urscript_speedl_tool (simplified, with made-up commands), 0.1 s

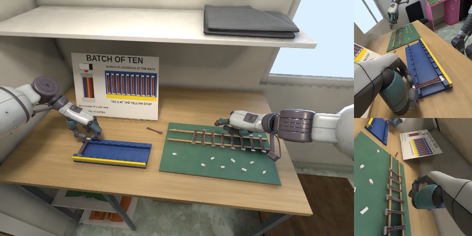R 241 538 454, 10 90 41, -80 -17 57, 0, tips 44 96 117, 40 136 150, 7 50 80. L -386 601 463, 1 98 -19, -100 2 0, 7, tips 24 -39 133, 26 -78 136, 9 -55 92. Base. Head 0 46. Camera 629, 0 72 70, 100 0 0

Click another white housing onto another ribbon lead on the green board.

right: speedl(in_tool([0.000, 0.000, 0.000, 0.00, 0.00, 0.00]), a=5)
right: rq_move(255)
right: set_thumb([0.000, 0.000, 0.000])
right: set_index([0.000, 0.000, 0.000])
right: set_middle([0.000, 0.000, 0.000])
left: speedl(in_tool([0.011, -0.001, -0.031, 0.00, 0.00, 0.00]), a=5)
left: rq_move(241)
left: set_thumb([0.000, 0.000, 0.000])
left: set_index([0.000, 0.000, 0.000])
left: set_middle([0.000, 0.000, 0.000])
set_base([0.000, 0.000, 0.00])
set_head([0.00, 0.00])
